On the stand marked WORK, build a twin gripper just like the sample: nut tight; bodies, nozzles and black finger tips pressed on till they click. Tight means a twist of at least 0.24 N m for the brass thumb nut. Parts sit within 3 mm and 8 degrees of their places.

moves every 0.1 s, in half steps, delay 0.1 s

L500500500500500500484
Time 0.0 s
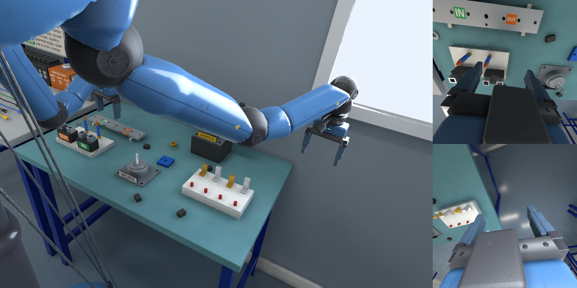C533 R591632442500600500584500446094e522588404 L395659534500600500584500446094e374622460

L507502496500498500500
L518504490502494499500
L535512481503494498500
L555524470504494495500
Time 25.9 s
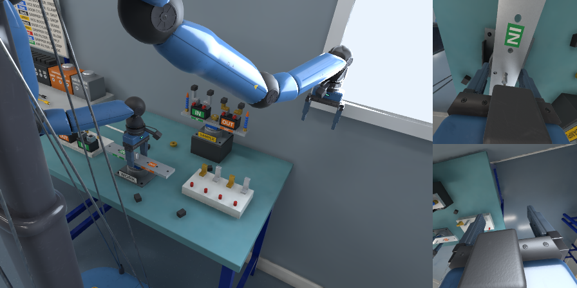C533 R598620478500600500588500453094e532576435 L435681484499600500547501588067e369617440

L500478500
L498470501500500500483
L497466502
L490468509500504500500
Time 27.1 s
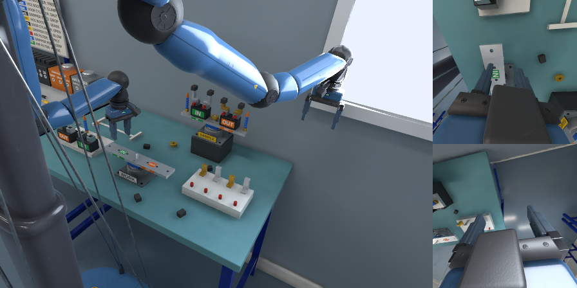C533 R598620478500600500588500453094e532576435 L413666505496600500569503572050e371617440

L469492533502512503500
L466492535502512503500
L452490547502516503500
L436490562502522503500
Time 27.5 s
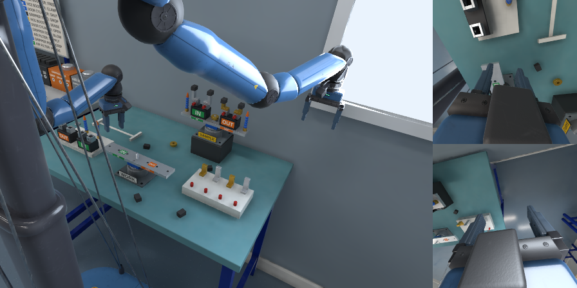C533 R598620478500600500588500453094e532576435 L405664514494600501577504564050e373618443

L422492577503526505500
L416496583503528505500
L414502584505528504500
L413510583504524502500
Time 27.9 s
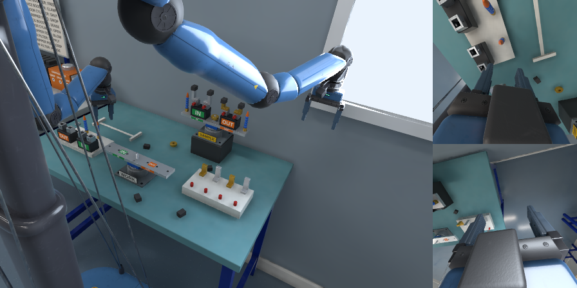C533 R598620478500600500588500453094e532576435 L388662530492600504587505548050e375617451

L414518580504522502500
L419524574506520501500
L430530564506518501500
L446528549504512499500
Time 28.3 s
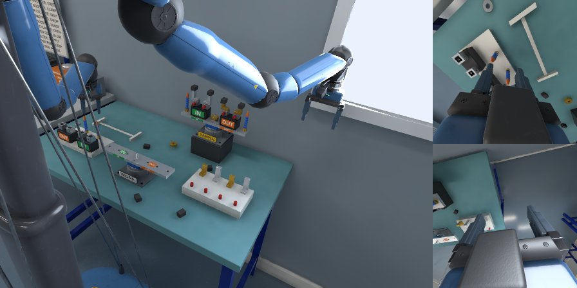C533 R598620478500600500588500453094e532576435 L370666547493599509595504532050e373616463

L465520531504508499500
L472520526504506499500
L465526531503506501500
L453536541504510499500
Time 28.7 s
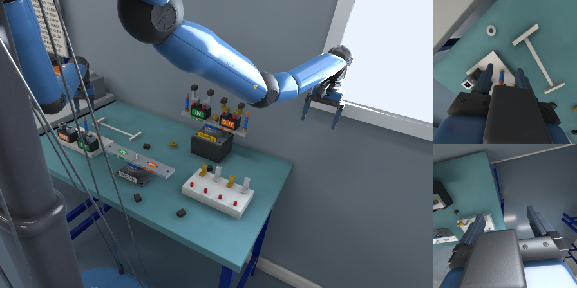C533 R598620478500600500588500453094e532576435 L360672556494599512597503525050e371614469

L439552553505516497500
L436560555505518497500
L446562549506520498500
L464554532504518499500
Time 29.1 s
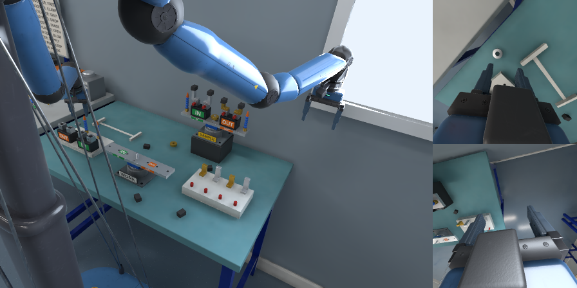C533 R598620478500600500588500453094e532576435 L348683566497599515599501515050e365609481

L483536514503514501500
L496518505503508501500
L500508500
hold
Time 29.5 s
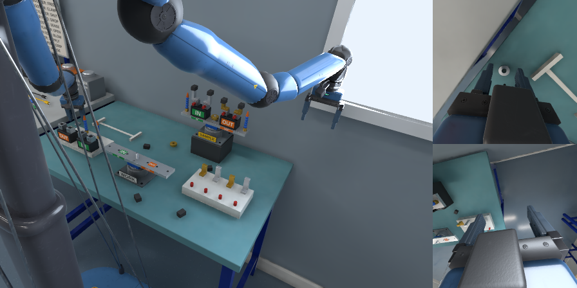C533 R597620478500600500588500453094e532576435 L343692571499599517600500504050e362605489

hold
hold
L500508500
L502516499
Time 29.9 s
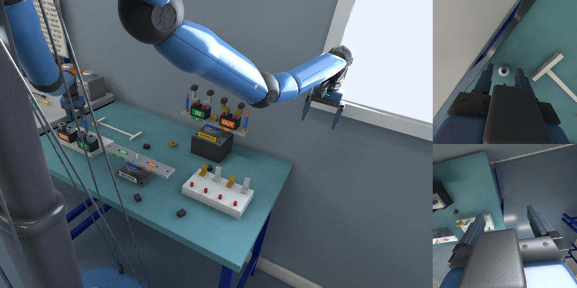C533 R598620478500600500588500453094e532576435 L343692571499598517600500504050e362605489

L502518499500502500500
L499516498
L500508500
L500502500
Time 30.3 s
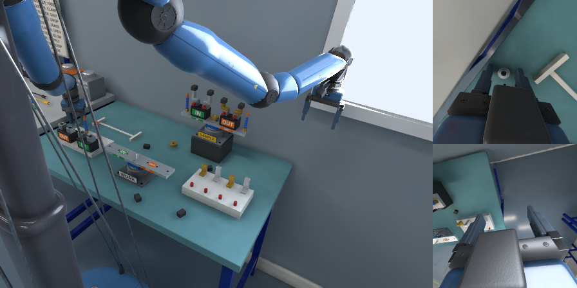C533 R598620478500600500588500453094e532576435 L343696571499599517600500503050e361603491

hold
L499500498500500500460
L500500500500500500460
L500500500500500500460
hold
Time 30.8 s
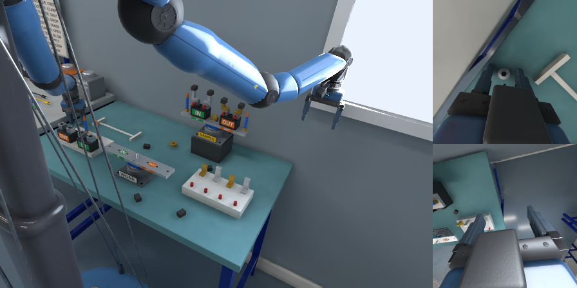C533 R598620478500600500588500453094e532576435 L343696571499599517600500503050e361603491

L500500500500500500460
hold
hold
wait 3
L500486500
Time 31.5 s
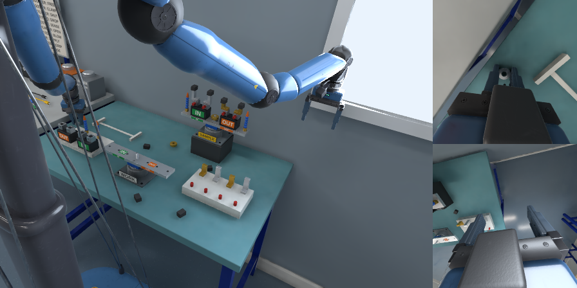C533 R598620478500600500588500453094e532576435 L343696571499599517600500503026e361603491

L500470500
L502458499
L510452493
L534450479
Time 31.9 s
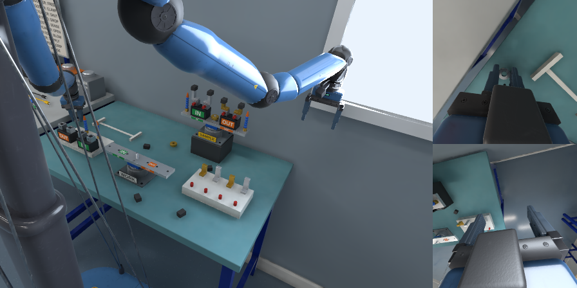C533 R598620478500600500588500453094e532576435 L343691571499598517600500503026e362605488

L562454463
L582458454
L593462449498502501500
L586470452
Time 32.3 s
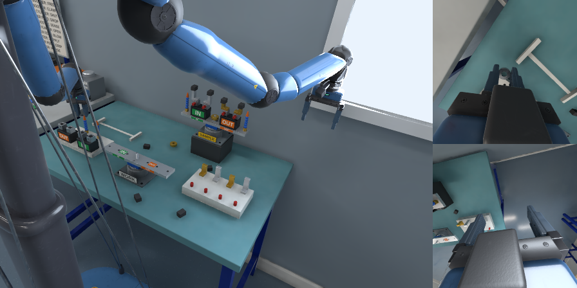C533 R598620478500600500588500453094e532576435 L355680564499598518600500503026e368612475

L571478462
L551486473
L539488479
L546486471498502501500
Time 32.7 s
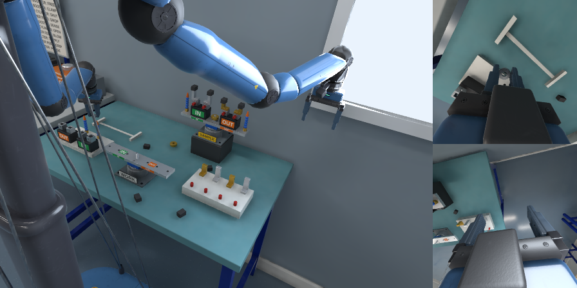C533 R598620478500600500588500453094e532576435 L371675555498599517600501502026e373615466

L562482460
L580478446
L589474435
L588476426
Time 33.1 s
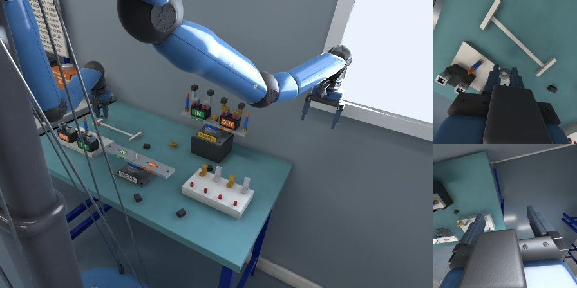C533 R597620478500600500588500453094e532576435 L384671547498599517600502502026e375616458

L586478423
L582480418
L577482414
L568486418
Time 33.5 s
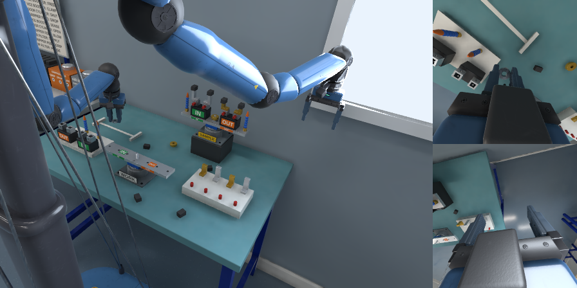C533 R598620478500600500588500453094e532576435 L404665530497599517600502502026e375618447

L558490425
L541494443
L527496458499500498500
L527496458501498497500
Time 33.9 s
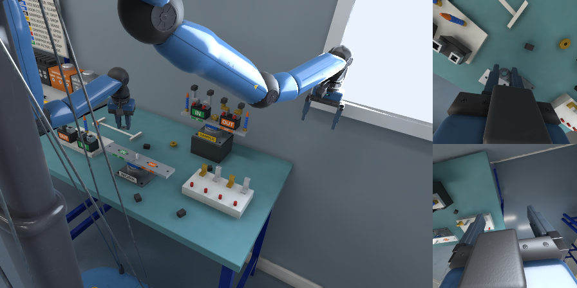C533 R598620478500600500588500453094e532576435 L416663514498599517600502502026e371618440

L535496448
L546498428
L556502412499500498500
L556512412
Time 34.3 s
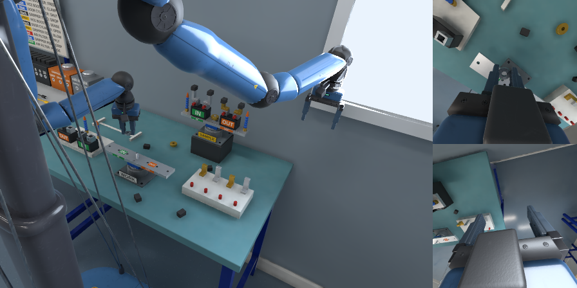C533 R598620478500600500588500453094e532576435 L424662502498598518600501503026e367617438

L548522424498498497500
L531528453
L514528478499500498500
L506518494
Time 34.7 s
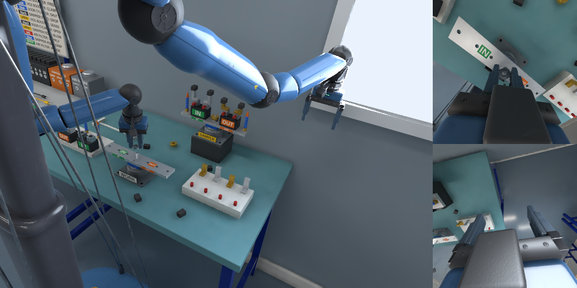C533 R598620478500600500588500453094e532576435 L434666486499598517600500504026e365617439

L500508500
hold
hold
hold
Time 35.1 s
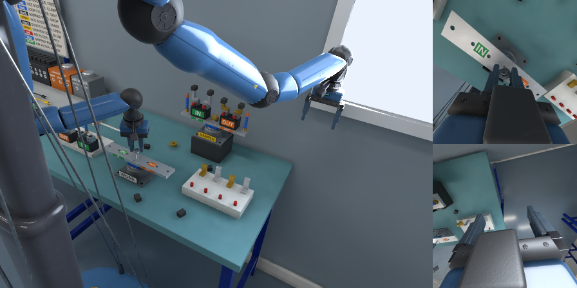C533 R598620478500600500588500453094e532576435 L435669486500599517600500503026e364617439

hold
hold
L499502498
L501506497
L501510497
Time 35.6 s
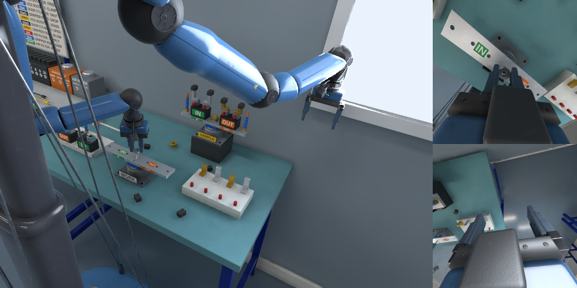C533 R598620478500600500588500453094e532576435 L435669485500599517600500503026e364617439

L499514498
L500522500
L500528500
L500526500
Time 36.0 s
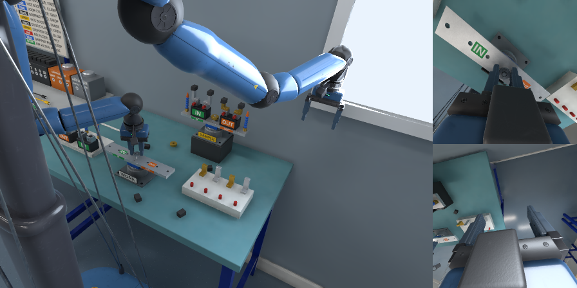C533 R598620478500600500588500453094e532576435 L435674485499599517600500503026e364617439

L499522498
L500512500
hold
hold
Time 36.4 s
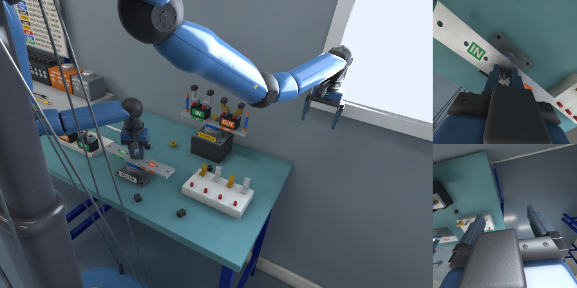C533 R598620478500600500588500453094e532576435 L435677485500599517600500503026e364617439

hold
L500502500500500500513
hold
hold
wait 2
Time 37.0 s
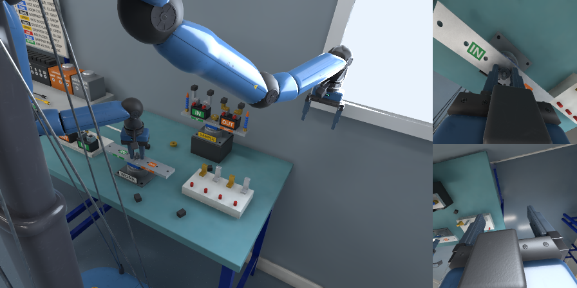C533 R598620478500600500588500453094e532576435 L435677485500599517600500503036e364617439

L497502499
L497500499500500500516
L497488499
L497472499500502500500
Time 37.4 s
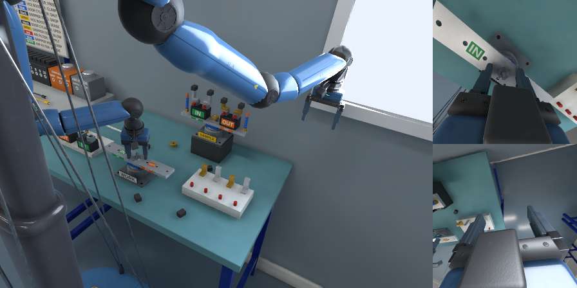C533 R598620478500600500588500453094e532576435 L435677485499599517600500503055e364617439

L500458500500506500500
L506454506503510501500
L520470530503514501500
L531490554503518501500
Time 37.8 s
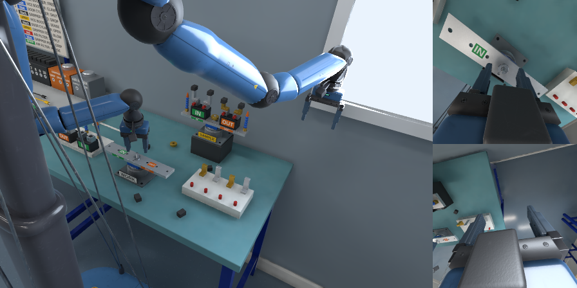C533 R598620478500600500588500453094e532576435 L436668486501598518600500497055e364617439

L532502558503516501500
L527508551503512501500
L525510544502510499500
L525510544502510499500
